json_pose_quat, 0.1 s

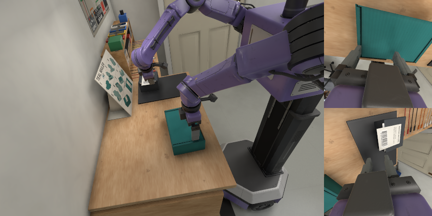R 578 -216 151, -6 -51 -86, -4 -86 51, 38. L 447 124 90, 0 -6 -100, -1 -100 6, 94. Base. Camera 552 578 642, 0 -74 -67, -98 13 -15
{"right": {"position": [0.578, -0.216, 0.151], "rotation": [0.266, 0.963, -0.028, -0.025], "gripper": 0.038}, "left": {"position": [0.447, 0.124, 0.090], "rotation": [0.031, 1.000, -0.004, -0.001], "gripper": 0.094}, "base": [0.000, 0.000, 0.000]}

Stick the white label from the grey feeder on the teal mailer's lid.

{"right": {"position": [0.607, -0.247, 0.137], "rotation": [0.294, 0.955, -0.045, -0.014], "gripper": 0.030}, "left": {"position": [0.458, 0.122, 0.096], "rotation": [0.117, 0.993, -0.004, -0.002], "gripper": 0.069}}
